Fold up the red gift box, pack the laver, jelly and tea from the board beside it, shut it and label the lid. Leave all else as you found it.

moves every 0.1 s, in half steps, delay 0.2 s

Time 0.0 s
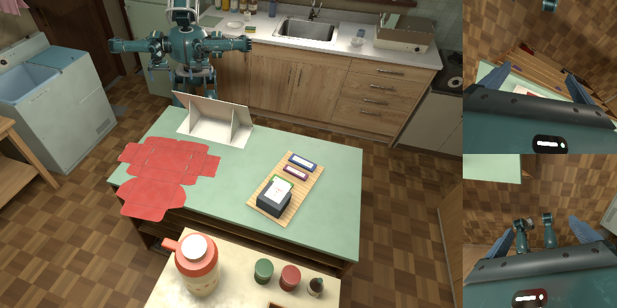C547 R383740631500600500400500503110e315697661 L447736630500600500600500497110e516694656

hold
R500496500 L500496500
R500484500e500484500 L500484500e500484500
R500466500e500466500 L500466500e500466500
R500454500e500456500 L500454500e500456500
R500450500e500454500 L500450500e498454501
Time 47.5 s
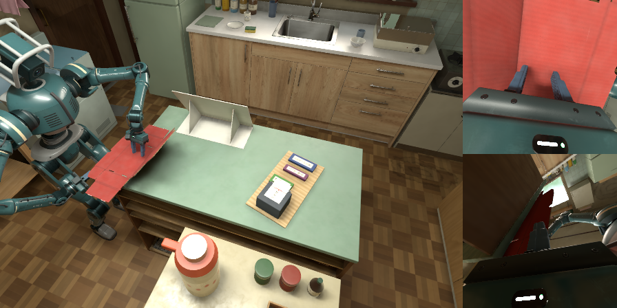C547 R316778480563490577424469557000e249732394 L369769497488594469409502541048e371698587

L498522501500500500500
hold
R502500499
hold
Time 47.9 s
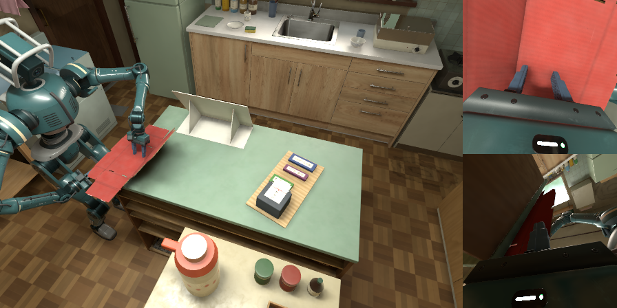C547 R319778483563490577425469558000e249734396 L369771497487594468408500539048e370700587

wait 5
R502494499500502500500
R502488499
R501478502500504500500e475498502
R503470501500506500500e465498502
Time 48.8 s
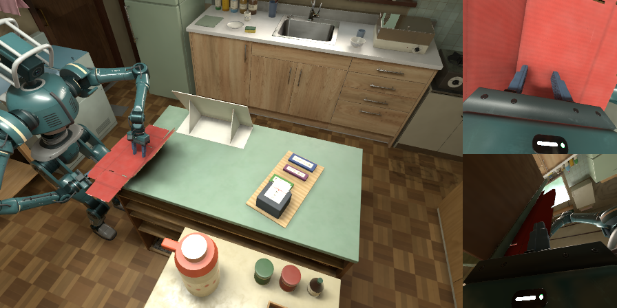C547 R319778483564490577425469558000e249734396 L369771497487594468408500539048e370700587

R503464501498508501500e464492500
R506458498498510504500e466488499
R514456496494510506500e467484498
R521458491491510508500e470484498
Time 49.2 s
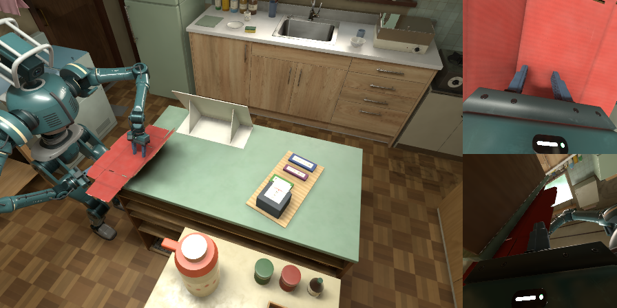C547 R319772483567491574428469562000e242733396 L369771497487594468408500539048e370700587

R527462490489508512500e473484499
R531466489486506514500e477490501
R533474488482504517500e484496501
R536478489479500519500e492502503
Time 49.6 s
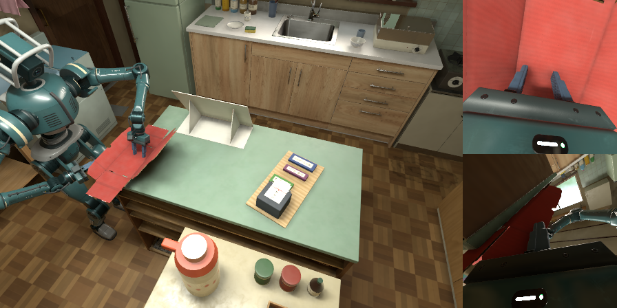C547 R323764481573502569435469569000e236730395 L369771497487594467407500538048e370700587

R536486489477498520500e507506500
R537494487476500518500e524506496
R536500489472498516500e541500492
R537506487471496514500e553494489
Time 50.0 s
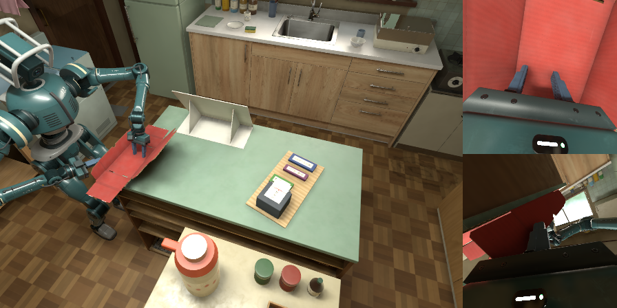C547 R329759479572523566440471575000e234729395 L369771497487594467407500538048e370700587

R534510487470494513500e557492489
R531514489469490511500
R532518491471488510500
R532522493474486508500
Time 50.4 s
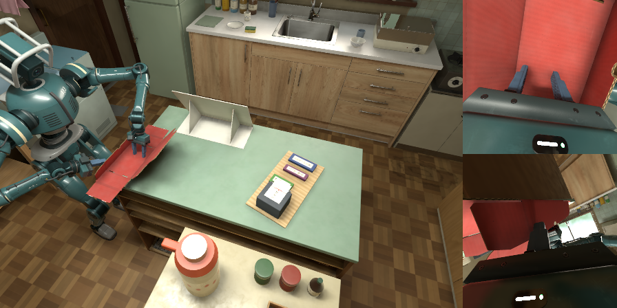C547 R336759477565544561441480578000e244728393 L369771497487594467407501538048e370700587

R528528496478486507500e555494500
R526530495483488504500e553470494
R520528494488492503500e547460491
R517526493492496503500e533466492
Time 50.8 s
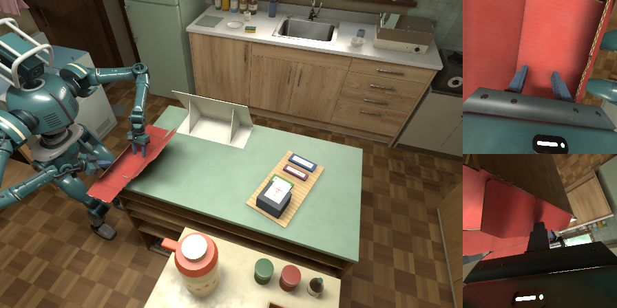C547 R341762476556560557434490575000e256727393 L369771497487594467407501538048e370700587

R509516496500500500500e512482497
R499504496506506498500
R484490498515512497500
R466478503523514495500
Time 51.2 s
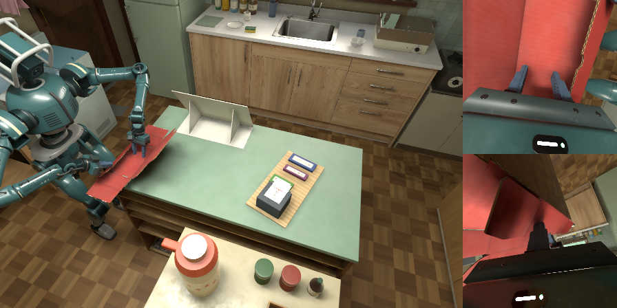C547 R342764476553563558430493571000e262720391 L369771497487594467407501538048e370700587

R449480507527512494500
R443488509529506493500
R446500505524500493500
R452508500517494496500e468464495
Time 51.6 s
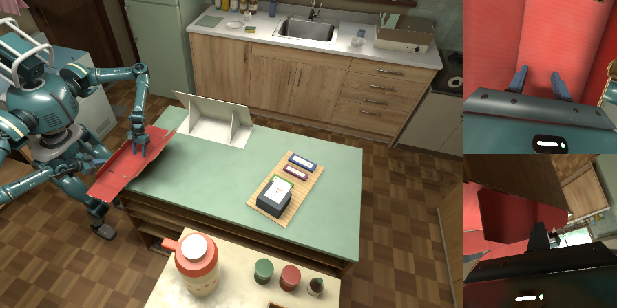C547 R335759477559551562435484575000e251719390 L369771497487594467407501538048e370700587

R460510500512492497500e492454491
R472506502507492496500e513454491
R482506502502490496500
R485506495499490498500
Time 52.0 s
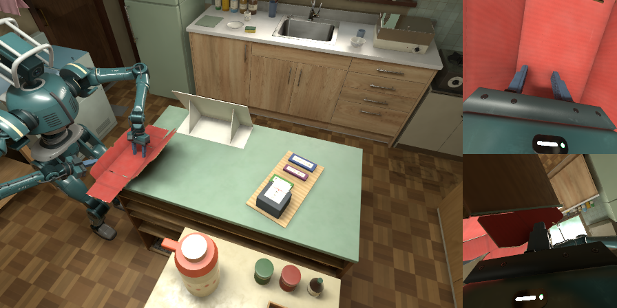C547 R324760478559539570432477570000e242712388 L369771497487594467407501538048e370700587

R487506487496494498500
R488506489496494498500
R487506494498492497500e502482499
R485504495497488495514e496488501
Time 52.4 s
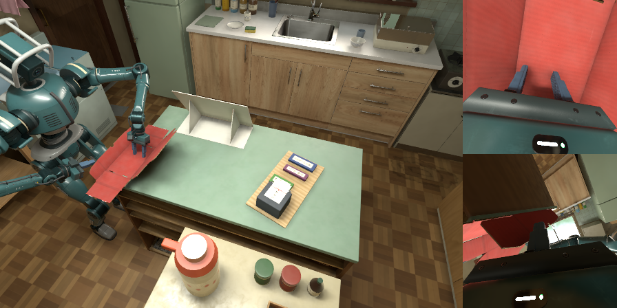C547 R320761477556538574427480566000e247702387 L369771497487594467407501538048e370700587

R481502493496486493500e487490502
R478500493494482492500e481492503
R477502494492480491500e474498505
R471504493491476489516e469502504
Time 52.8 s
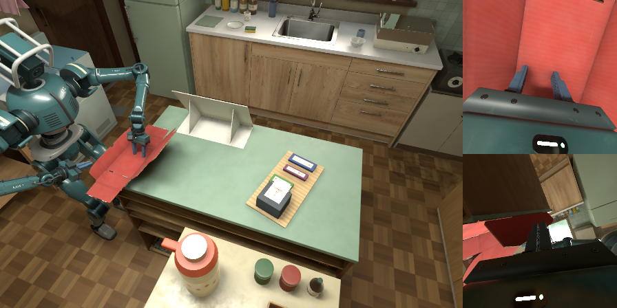C547 R316761476551538577421484559007e245699387 L369771497487594467407501538048e370700587

R463504488490472488500
R463504488490472488522
R474504493492478491500
R486504497495488496511
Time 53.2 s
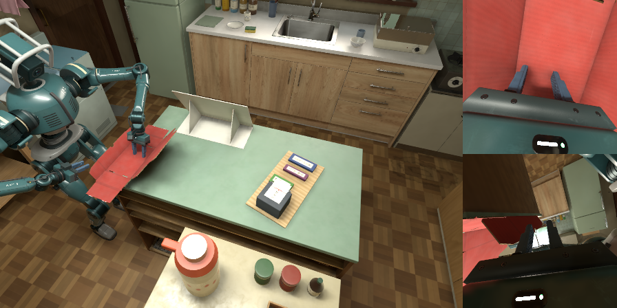C547 R308762474539540583411494545030e238699388 L369771497487594467407501538048e370700587

hold
R500500500500498500500
hold
R502502499
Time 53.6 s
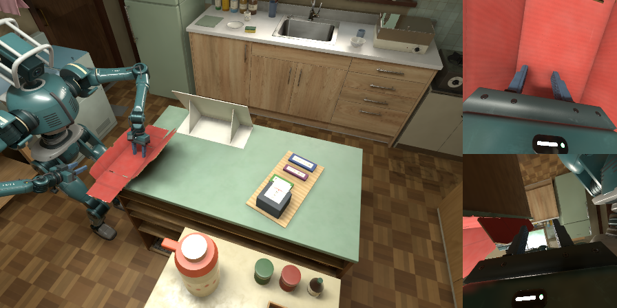C547 R304763473532542585407500536050e235699389 L369771497487594467407501538048e370700587

hold
hold
hold
R502502496500496500500
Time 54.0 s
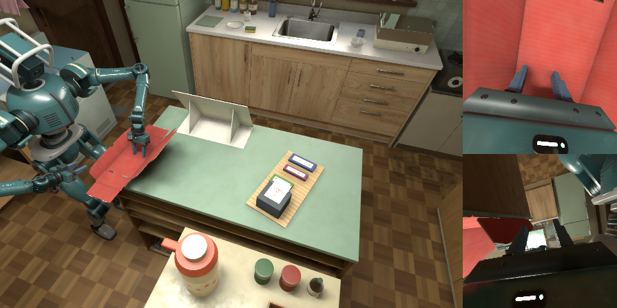C547 R304763473532542585406500535050e235699388 L369771497487594467407501538048e370700587

R501504490500488500505
R500508481500478500500e519500497 Le499508498
R501510473500472500514e528504496 Le499508498
R511510473500474500500e537504497
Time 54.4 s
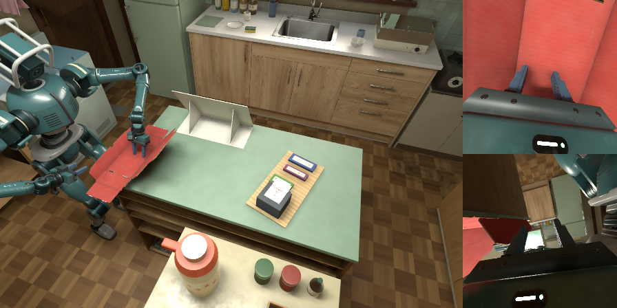C547 R304763471527542587404500530055e237699388 L369771497487594467407501538048e370700587

R523508477500482500511e541504497
R539506484e539508498
R553504489500504500500e535510498
R557502496500510500500e531510499
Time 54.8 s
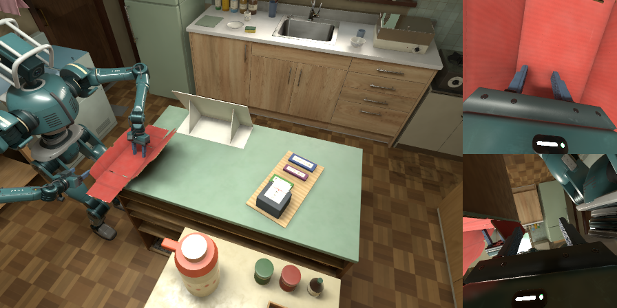C547 R306765466513542590401500514075e244700387 L369771497487594467407501538048e370700587

R559506502498512501500e534516501
R557506513499512503500
R554506524499514503500
R549502530499516503500
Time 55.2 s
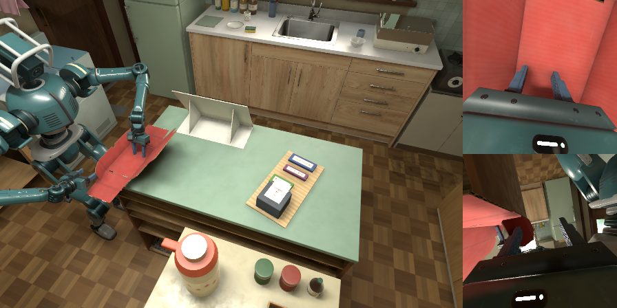C547 R319765465519542589402501521074e250702387 L369771497487594467407501538048e370700587

R540502536499518503500
R533502538498516501500
R527502537500512500493
R523500528500508500500
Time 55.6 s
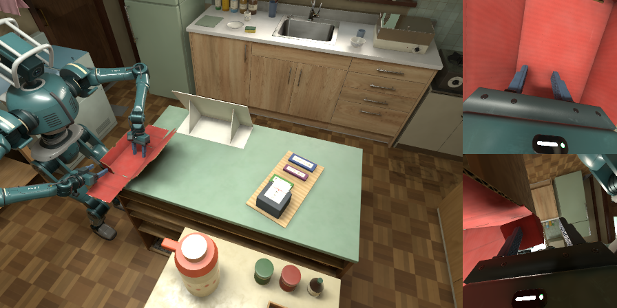C547 R328765472529542586405500532074e258704387 L369771497487594467407501538048e370700587

R520500520500504500481
R520502516
R516502513500500500476
R512502514
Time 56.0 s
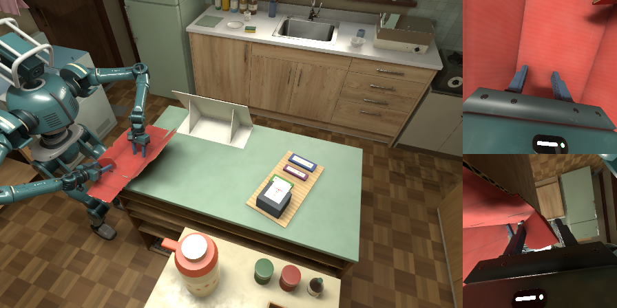C547 R333765478534542584407500537054e264706388 L369771497487594467407501538048e370700587

R506500513500500500475
R501500512
R498500508
hold
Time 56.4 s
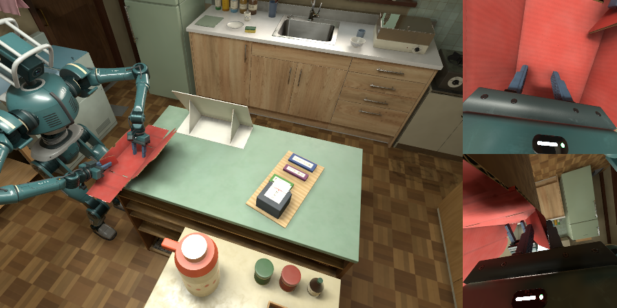C547 R335765480534542584407500537022e268706389 L369771497487594467407501538048e370700587

hold
R503502501500500500492
hold
R502502499
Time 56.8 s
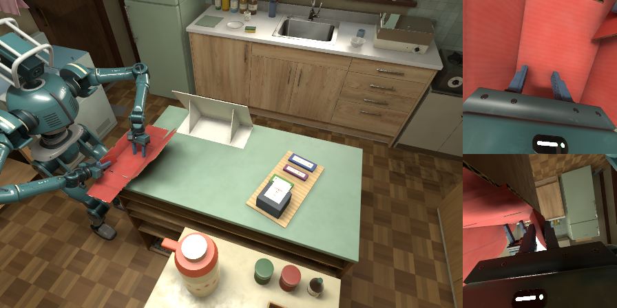C547 R335765481534542584407500537015e268706389 L369771497487594467407501538048e370700587

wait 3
R502502496
R504502492498500501507
R504500488
R501500483501498502520
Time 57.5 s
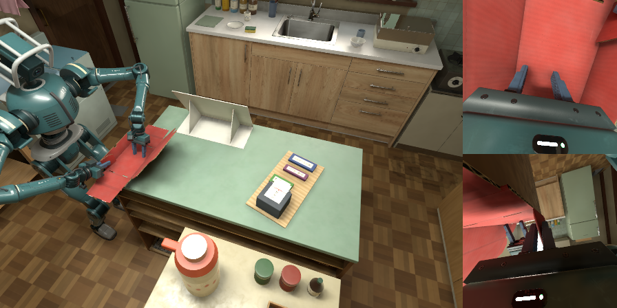C547 R335765481534542584407500537011e268707389 L369771497487594467407501538048e370700587

R494500473
R486498464500500500522
R482496447498504501500e451482491
R480494434497504502500
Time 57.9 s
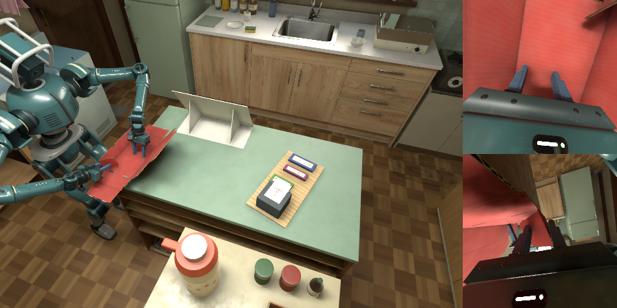C547 R334765476533542584407500537039e265706388 L369771497487594467407501538048e370700587

R484492422496506501500
R494492415494506502492
R523494422495506503500
R550496431497508502490
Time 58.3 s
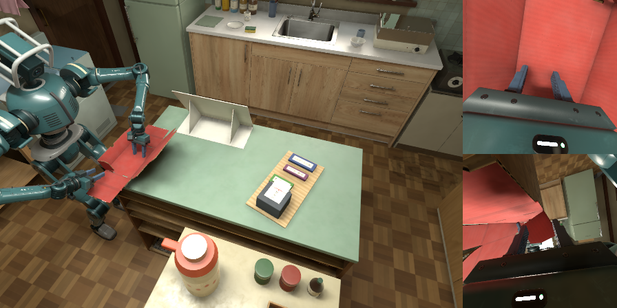C547 R330764461536545582409500541049e253702387 L369771497487594467407501538048e370700587

R573498440498508501500
R585500444498508501497e556496501
R589500446498508501500e565494505
R592500447497510502496
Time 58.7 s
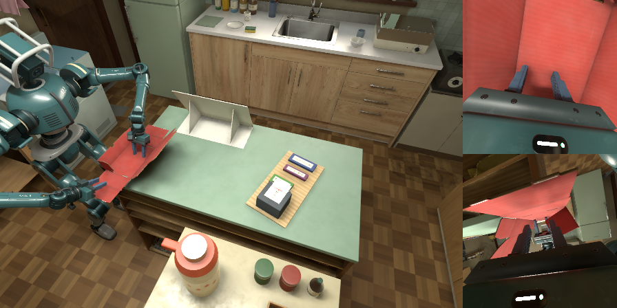C547 R341762446540547578411500545034e253701387 L369771497487594467407501538048e370700587

R592504454497510502500
R593508460498510501495
R588510470498508501500
R581510485497508499496
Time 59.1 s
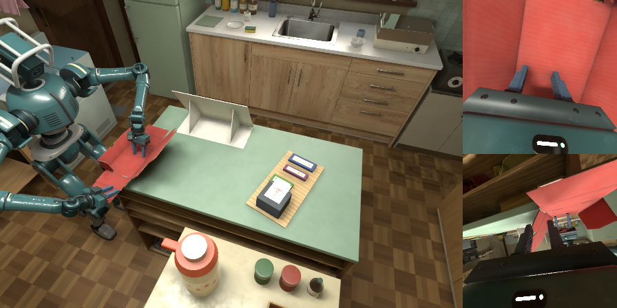C547 R360763435544549575414499551026e267701388 L369771497487594467407501538048e370700587

R562508514497506499500
R537508538e536496515
R513504544500498500500
R492502539502496499510
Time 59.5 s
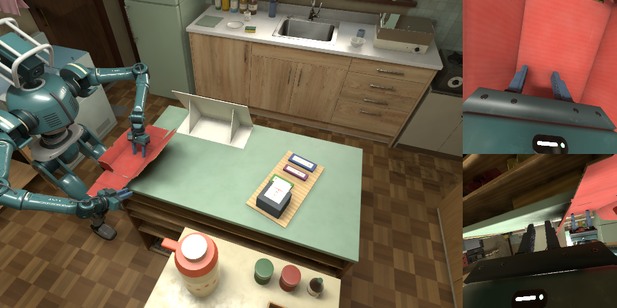C547 R375764435547550573416500555021e281704393 L369771497487594467407501538048e370700587

R475500531503494498500
R466498525505490497523
R466500525508488497500
R472506533509486496525
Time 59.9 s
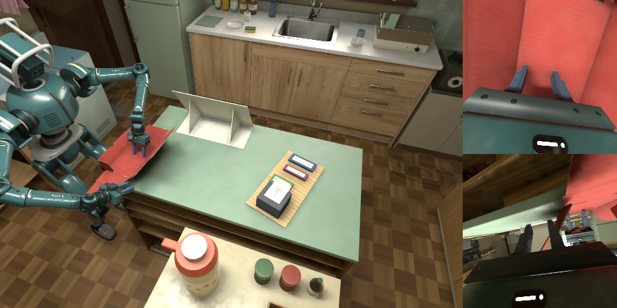C547 R373764442546548575415500552034e282703393 L369771497487594467407501538048e370700587

R482510538511484495500
R490510547513484494519
R498506547516488492500
R503504551521490491500
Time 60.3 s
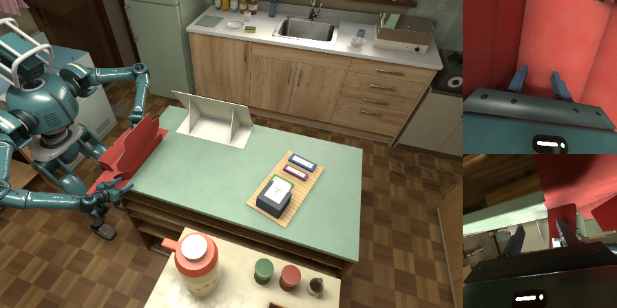C547 R368764449539540583409500542068e280707393 L369771497487594467407501538048e370700587

R506504549519494492500
R508502541514498496493e515522512
R503502534508500497500
R498502526502500499481
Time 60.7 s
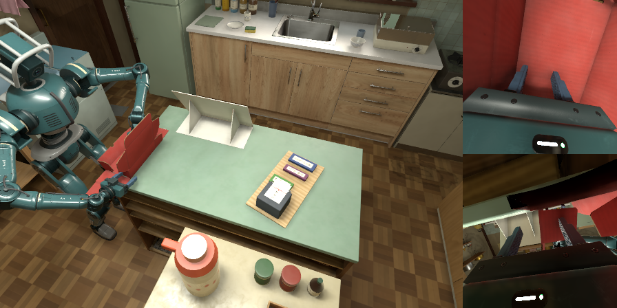C547 R368765459535526590407500537074e283715395 L369771497487594467407501538048e370700587

R493502522
R497500517500500500476
R503502515
R508502512500500500475
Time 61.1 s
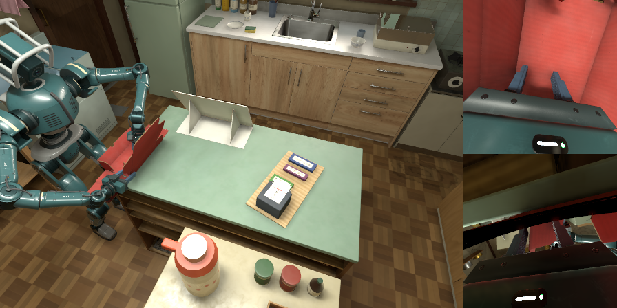C547 R367765465536524590407500537047e284716396 L369771497487594467407501538048e370700587

R510500508
R509500506
R504500507500498500491
hold
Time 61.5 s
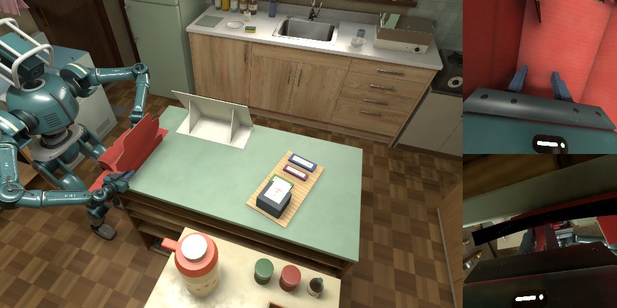C547 R369765466536524590407500537018e285717397 L369771497487594467408501538048e370700587

hold
R499500506500500500500
hold
hold
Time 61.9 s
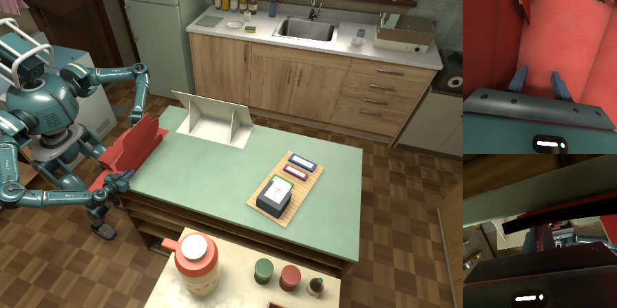C547 R369765466536524590407500537011e286717397 L369771497487594468408501539048e370700587

R496500505500498500503
R493500504500498500507
R487500499
R488500489500500500516
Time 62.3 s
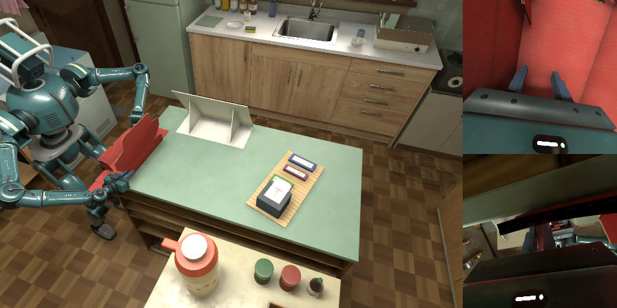C547 R369764466536524590407500537016e285717397 L369771497487594468408501539048e370700587

R489500476498500501500
R494500466495500503522
R486494454489500505500
R474486450480500506511
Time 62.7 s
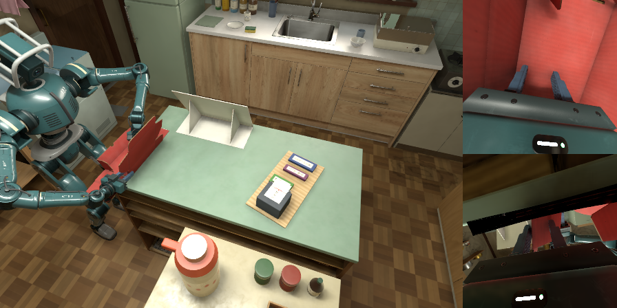C547 R366764464535525590407500537039e283716396 L369771497487594467408500539048e370700587

R465472458472498502500e459430474
R460460472466496499500
R459446489460492493500
R460438505457488485500 L501520502
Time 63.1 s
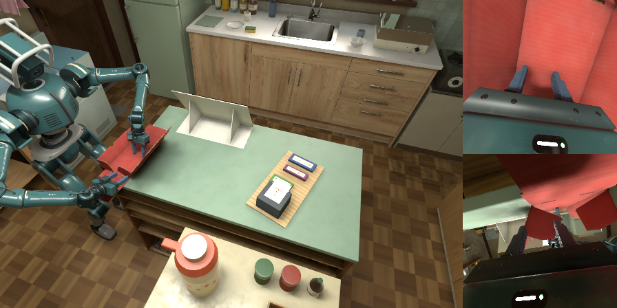C547 R361761455534538586407503536055e277706391 L369771497487594468408500539048e370700587

R468444516456484481500 L501506502
R477458523458480484500 L499490503
R488472529458476487500 L494460513497502502500
R496486534457474490500e541448523 L487434528489504505500
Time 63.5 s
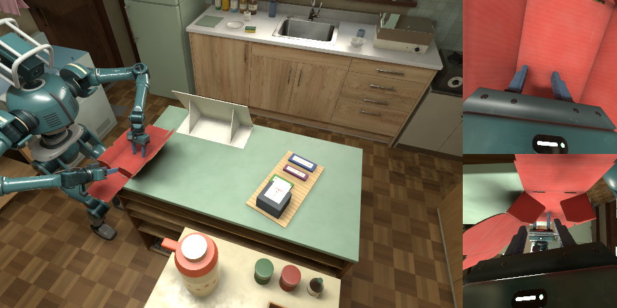C547 R352748456533563571406524523055e269689389 L369771497487594468408500539048e370700587

R503496537458472491500e553450530 L480424542481504508500
R507502536460470490500 L475426553476506511500
R508504538460470490500e561454541 L470432560476508514500
R508502538458470491497e560456547 L466442565476510514500
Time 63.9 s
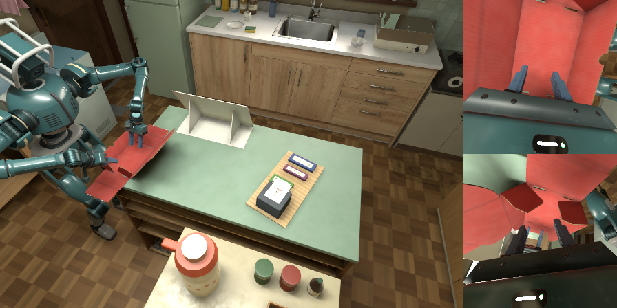C547 R352745463526580554406535494055e276677394 L366757504482590460409500541048e367697597

R507502536458470491500 L465460571474512515500
R509502535460470490500 L462478577475514517503
R509504535460472490500 L460492581475516517500
R509506535460472490500 L458500585473518518506
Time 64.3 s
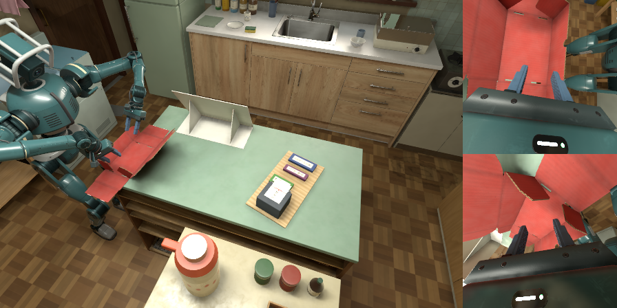C547 R353745471522592532414534463052e289666404 L359746519470578445412500548048e356698619

R509512535462472494500 L459504587474518519500
R509524535465472497500 L458508585476516518504
R509548532469472504500 L454520576478512514500
R508568531476474511500e563526571 L452536565482508512506
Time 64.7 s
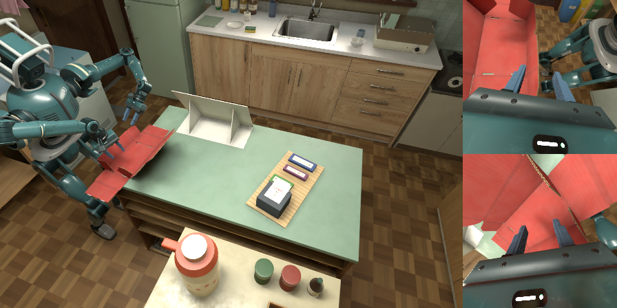C547 R355747479523597510426524437052e300657420 L350746538454562437419499558059e339701634

R509574525484478513500e557538558 L451550549486504512500
R508570519488484510500 L455556537491500508508
R503562512493490507500 L464546526493498504500
R502548506497494502500 L477530515497498502500
